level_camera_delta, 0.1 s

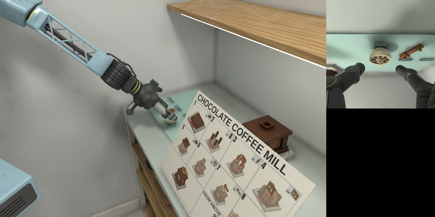R -24 558 887, 60 75 28, -37 -5 93, 69, tips 0 -48 176, 30 125 157, 0 45 178, -30 124 157. Base. Camera 1438, -4 52 85, 100 8 0

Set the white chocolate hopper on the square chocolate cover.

R501519500500500500501t500500500i500500500m500500500 B500500500
